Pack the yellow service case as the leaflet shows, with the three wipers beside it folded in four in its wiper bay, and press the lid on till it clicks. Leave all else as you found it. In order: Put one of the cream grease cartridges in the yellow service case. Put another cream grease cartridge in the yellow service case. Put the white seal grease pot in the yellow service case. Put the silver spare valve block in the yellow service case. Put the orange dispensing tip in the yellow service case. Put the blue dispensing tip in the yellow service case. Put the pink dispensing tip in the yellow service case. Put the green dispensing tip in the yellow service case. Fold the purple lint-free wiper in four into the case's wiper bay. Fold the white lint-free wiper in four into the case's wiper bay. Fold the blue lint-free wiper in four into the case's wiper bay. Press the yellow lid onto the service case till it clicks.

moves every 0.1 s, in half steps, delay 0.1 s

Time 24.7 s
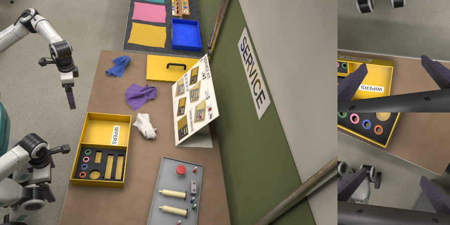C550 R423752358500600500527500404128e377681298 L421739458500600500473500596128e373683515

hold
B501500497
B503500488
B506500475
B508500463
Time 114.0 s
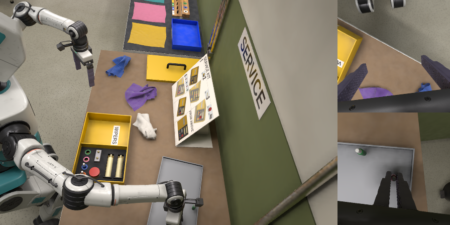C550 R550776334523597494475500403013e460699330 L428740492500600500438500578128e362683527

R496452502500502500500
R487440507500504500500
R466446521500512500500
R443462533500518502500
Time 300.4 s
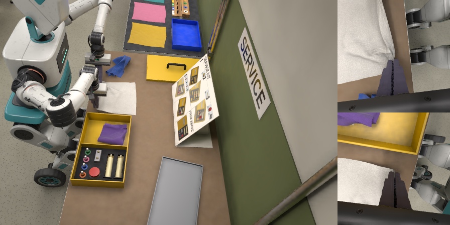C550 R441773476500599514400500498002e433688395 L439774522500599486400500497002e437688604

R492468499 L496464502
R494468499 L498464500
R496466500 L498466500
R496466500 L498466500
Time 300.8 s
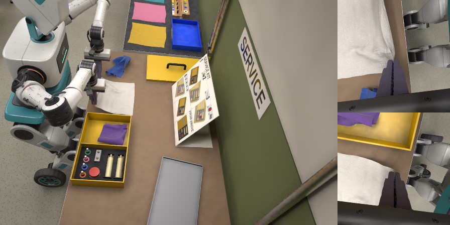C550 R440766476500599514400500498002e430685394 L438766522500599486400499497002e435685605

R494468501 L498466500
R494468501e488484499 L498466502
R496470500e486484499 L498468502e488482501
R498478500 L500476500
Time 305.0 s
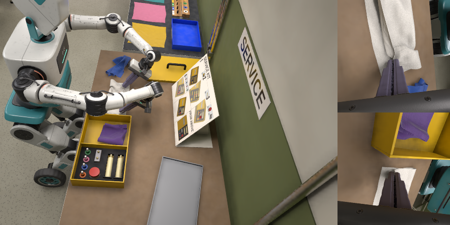C550 R474778475438578509421439490002e456710426 L473778522444582493417444502002e453712573

R504492500501498506500 L506490503499502508500
R502488500501498508500 L510486503501502510500
R504488498499500508500 L512486503501500512500
R504494500499500508500 L510492505501500514500e499510448
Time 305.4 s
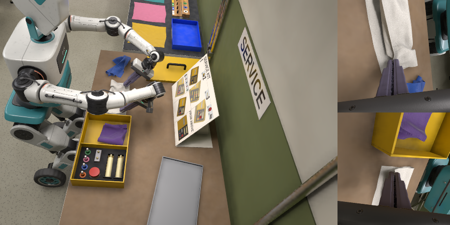C550 R475776475434575509425435489002e457711430 L475776522438578493422438502002e454715566

R504504500499498506500 L506504505501502512500
R504510498500498504500 L508510503501502508500
R502510498 L508512503
R502508498500500502500 L510504501
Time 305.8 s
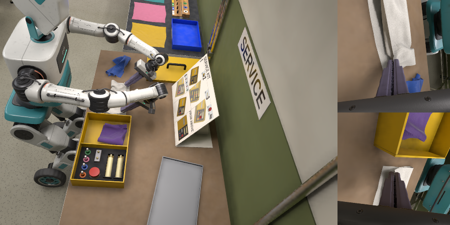C550 R476777475432573509427433488002e458713433 L477777523433574493426433502002e453717555

Re501506508 L506500501500500498500e495484469
Le498482478
hold
hold
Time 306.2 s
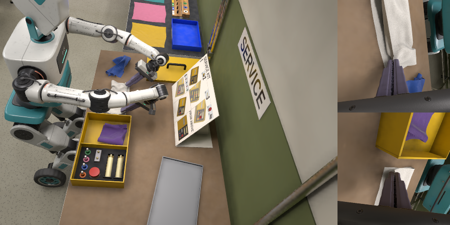C550 R476778475431572508427432488002e458714433 L477777522433574493426433503002e452715552

hold
hold
hold
L500502502500500502500
L498502502
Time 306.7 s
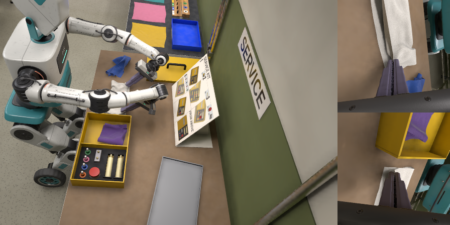C550 R476778475431572508427432488002e458714433 L477777523433574493426433502002e453714552

L498502500
hold
R500500500
hold
R500500500500500500512 L500500500500500500512
hold
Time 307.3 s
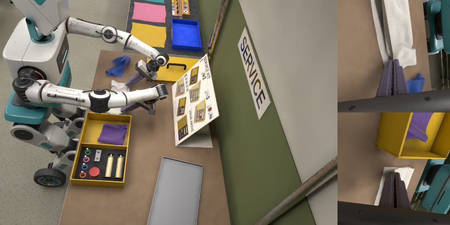C550 R476778475431572508427432488002e458714434 L477777523433574493426433503002e452716551

hold
hold
L500500502
hold
hold
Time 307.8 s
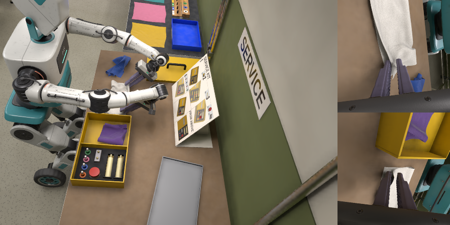C550 R476778475431572508427432489014e458714433 L477777523433574493426433502014e452715551

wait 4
R506498501500500498500 L504500500500500498500
R512496501501500494500 L510498499501500494500
R524492502499502490500 L520494500501500490500
R532488501499504486500 L526490500499500486500
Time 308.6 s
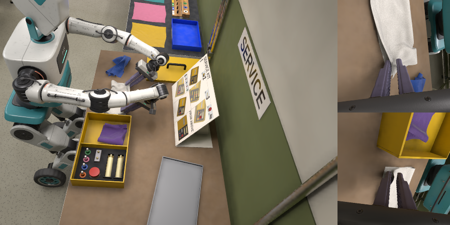C550 R478777475433574509425434489014e458713434 L479777523435576493424435502014e452715551

R530480501502502480500 L526484502500498480500e505450535
R524472500502502478500e492458475 L524474502502498478500e499438554
R518466502500504476500 L518468500500498476500
R514466501500504476500 L514468499500498476500
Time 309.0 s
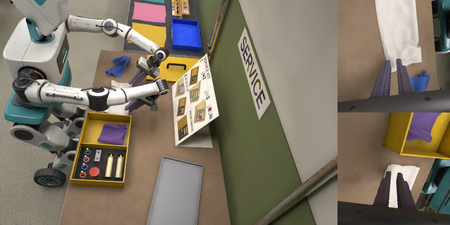C550 R484772476445583510416446490014e456705430 L484773523446584493416446502014e452703560

R504466500502502478500 L506466499500496480500e486440549
R494464499502500480500 L498464496500496482500e486452549
R490464501502500482500 L494464495498496482500
R488464501502502482500 L492462495498496482500
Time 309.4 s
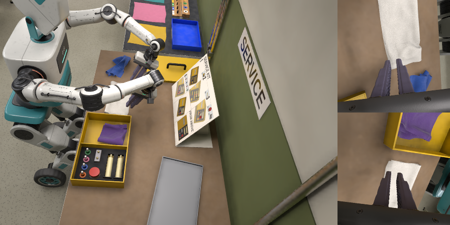C550 R484765476460591511409461491014e452696420 L485765522461592492408460500014e449691570

R488466499502502482500 L492462495498496482500
R488466499502500482500 L492464495500496482500
R490466501502500482500 L494466495500496482500
R492468501502500482500 L496468498499498484500
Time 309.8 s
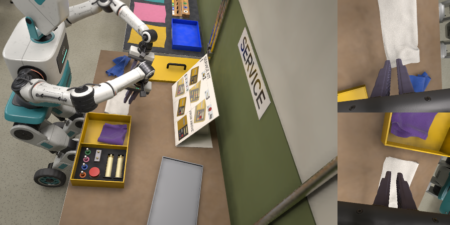C550 R482758476471595512404472491014e448691414 L483758521473596490404472497014e445682576

R492476499501500488500 L496476498499498488500
R496486500501500492500 L498486498499498492500
R498494500 L500494500
hold
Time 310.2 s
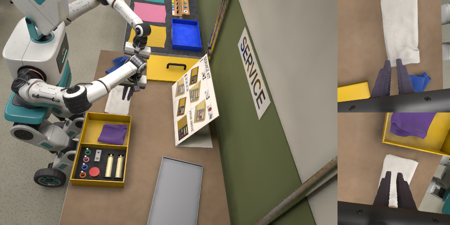C550 R480753476482597513402483491014e444687410 L483753521483598489402482496014e441676580

L500500500
hold
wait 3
L502498500
hold
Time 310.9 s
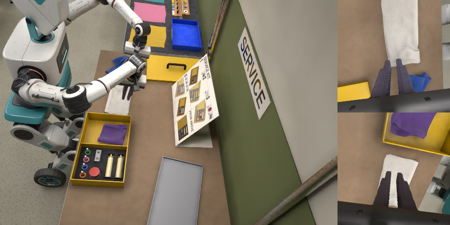C550 R480752476482597513402483491014e444687410 L483753521483598489402482496014e441676580

L500500498
hold
hold
B500500497
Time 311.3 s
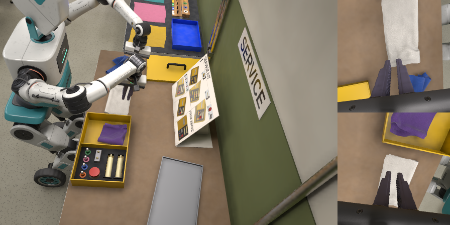C550 R480752476482597513402483491014e444687410 L483753521483598489402482496014e441676580

B500500489
B500500478
R500500498 B500500466
R500500498500502500500 B500500455
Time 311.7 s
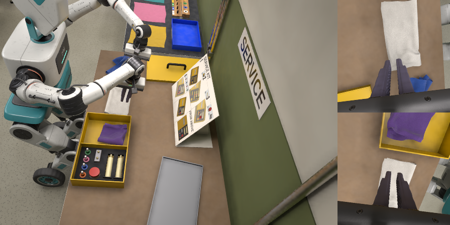C550 R478752469483597514402483497014e438687405 L484753514482598490402482502014e445676575

L500500498 B500500446
R500500498e498492502 B500500438
B500500431
B500500426
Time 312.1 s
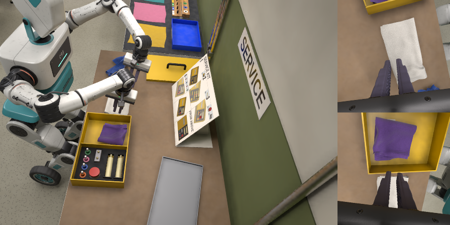C550 R471753451485597516402483513014e424687397 L484753495481598493403482517014e454676564

L500500498 B500500423
B500500422
R498500500 B500500424
B500500427
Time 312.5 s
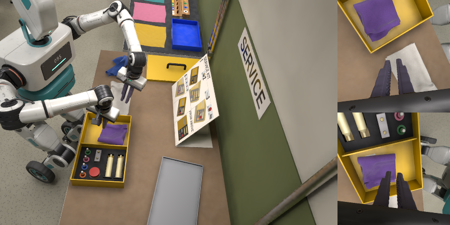C550 R453753426490597520409483538014e390686385 L477753464479598498411482542014e467676536

B500500431
B500500437
B500500445
L500500502 B500500454
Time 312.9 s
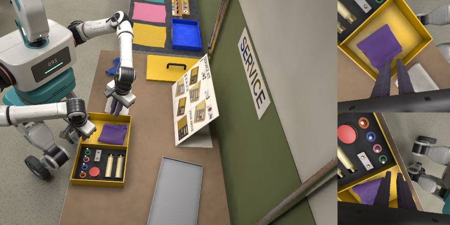C550 R437753411494597522418483555014e367686382 L467753444479598502421482558014e471676516

R502498500 B500500465
L502500502 B500500476
R502500502 B500500488
L502500502
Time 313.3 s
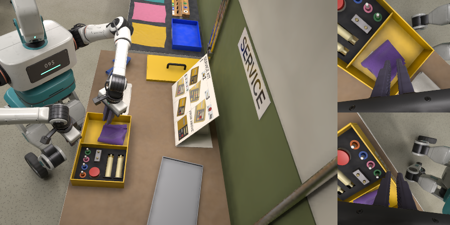C550 R429752405496597522423483561014e358686383 L462753437480598504425482564014e472676509

R502500502
hold
hold
L500500500
R501500506500496500500 L502500504500496500500
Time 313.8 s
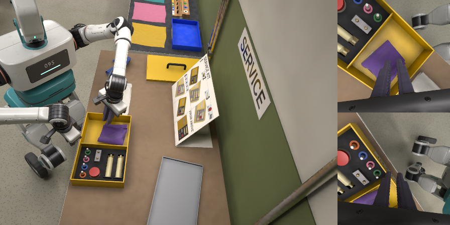C550 R429752406496597522423483561014e358686383 L462753437480598503425482564014e472676509

R503500512498488498504 L505500508500488498503
R506500523496478498500 L509498513502478498500
R509498531496472498506 L512498519504472498506
R511498537496468498500 L514498523502468496500
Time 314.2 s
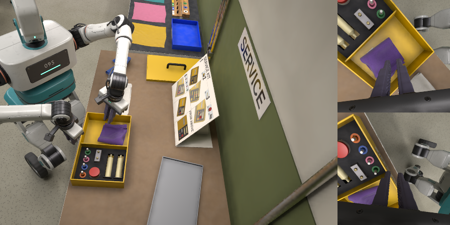C550 R431752410494598519415485550020e361686384 L464752439480598502417482552014e472674512

R511500539494466497503 L514498523502466496509
R511500539494464495500 L514498523504464496500
R513500537496464496503 L516500523504464496500e509496531
R513498537496466498500 L516500523502466496500e511500533
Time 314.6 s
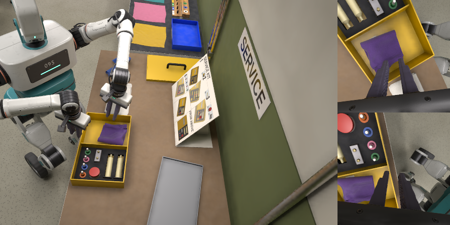C550 R433752419492599513404489526026e367685387 L467752445483599499405484528023e474672519

R511498537494466497500 L516498523502466498505e509498531
R511498537494464495500 L516498525504464498500e506494529
R513498539496464496505 L514498525504464496503e508498529
R513500539496466498500 L514498523504466496500e510504529
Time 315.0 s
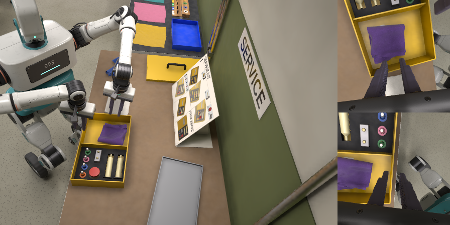C550 R436752427492599507400492500031e373683391 L471752450486599497401486502031e475671525

R513500537494466497503 L516498523502466496500e512506529
R513498537494466495500 L516498525502466496500e506500529
R513498539496464496500 L514498525504466496505e504498526
R513498537496464496500 L514498525504464496500e502498524
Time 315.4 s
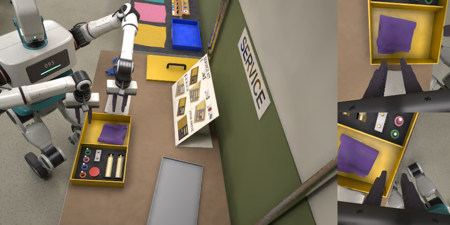C550 R439751435494600501404494474034e379682396 L474751455490599496404489476036e477671532

R513500537496466496503 L514500523504464496500e504502524
R515502537496466496500 L512502523504466498500e508508521
R515506535498464496500 L508506521504466498500e511510517
R515510535501464494500 L506508519504464498500e505504512
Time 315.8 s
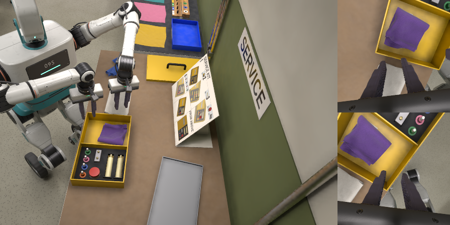C550 R442752442496600497412496452037e383682399 L476752460492600497412491454036e478672535

R515512535501466492500 L503510516506464501500e499500508
R515510535501466492500 L503510516506466501500e501504506
R517510534503466494500 L503512516506466499500e507510507
R517510534503466494500 L501512516506466499500
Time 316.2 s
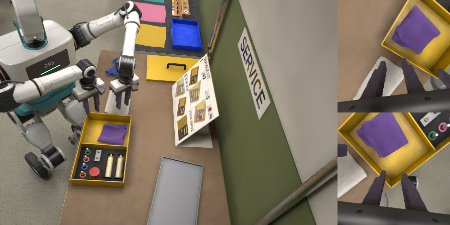C550 R445754450502600498428500431037e386684402 L477754463493600499427494432036e479673538

R515510535501464494500 L501510516506466501500
R515510535501464494500 L500510518506466501500e503506506
R515512535501466494500 L502510518506464501500e509514509
R515512535501466492500 L503512516506464501500e507510507
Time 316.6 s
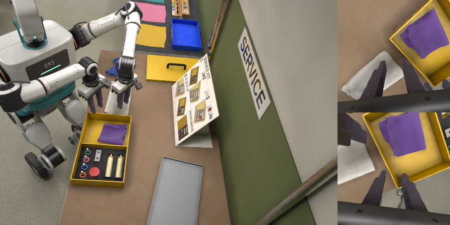C550 R449757458507600500451503413037e391687405 L478756468493600502451498413036e480675540

R515510535503464492500 L501512516506466501500e507510507
R515510535503464494500 L500510518506466499500e509514509
R515510535501466494500 L500510518506466499500e505510508
R515510535501466494500 L501510516506466501500
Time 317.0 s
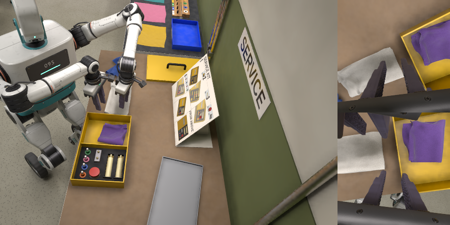C550 R452759465511599503473506404037e394689407 L478758471493600504472502404036e482677542

R515512535501466494500 L501512516506466501500e503508506
R515516533501468494500 L501516514506468501500e509518507
R514522529501472494500 L499522514506472501500e510518505
R511534517502484496500 L495536508504484500500e508514499
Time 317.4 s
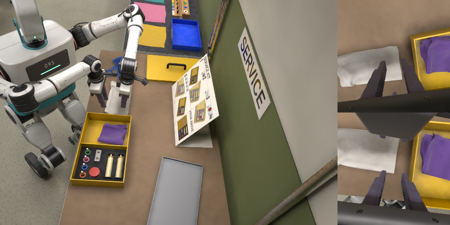C550 R455762473515599507501506400037e398693411 L478762474491599507499507400036e483680543

R506548505500494498500 L494548501500494500500
R502542500 L496542498500498500500
R502528500 L498526500
L498512500
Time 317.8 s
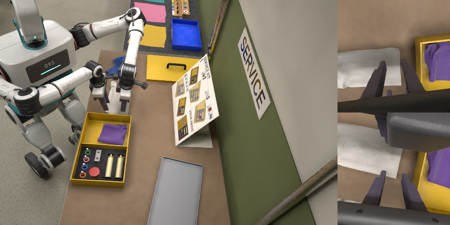C550 R456771474515599507504507400037e400697411 L477771475491599507502507400036e485683542

R500504500
L500500500
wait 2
R500504500 L500504500
R500508500 L500510498
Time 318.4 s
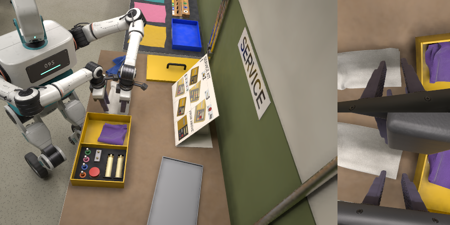C550 R456771474516599507503507400037e400697411 L477771475491599507502507400036e485683542

R502518500 L502518498
R502524502 L502524498e508518497
R502526502e504506502 L502526498e510524497
R502526502e502506502 L502526496e510522497
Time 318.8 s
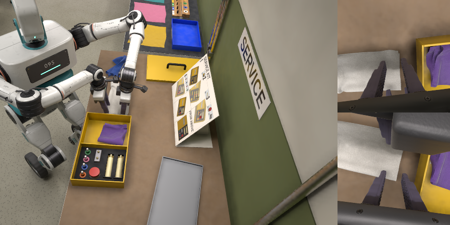C550 R457776474515599507503507400037e400699411 L477776474491599507502507400036e486686541

R502520502 L500520496e506514497
R500512502 L500512498
R500504500
R500502500 L500502500
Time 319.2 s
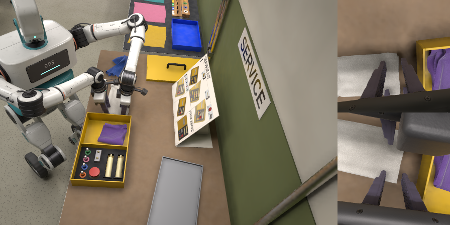C550 R457779475516599507503507400037e401700411 L477779474491599507502507400036e487688540

hold
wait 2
R500508500 L500506500
R500516500 L500512500
R502518500 L500510500
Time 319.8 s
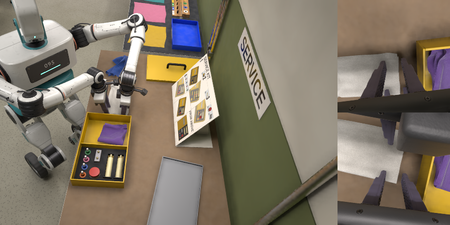C550 R457780475516599507503507400037e401701411 L477780474491599507502507400036e487689540

R502516500 L500506500
R502514500 L500504500
R502512500 L502506500
R502510500 L502508500
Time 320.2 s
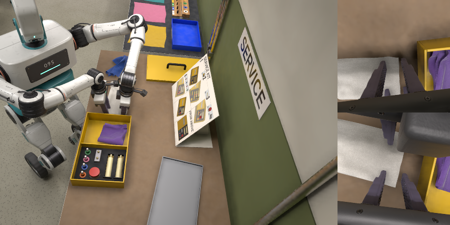C550 R457781475516599506503506400037e402702412 L477781474491599507502507400036e488689540

R500508500504498500463 L500508500500500500464
hold
R502508500502500500500
hold
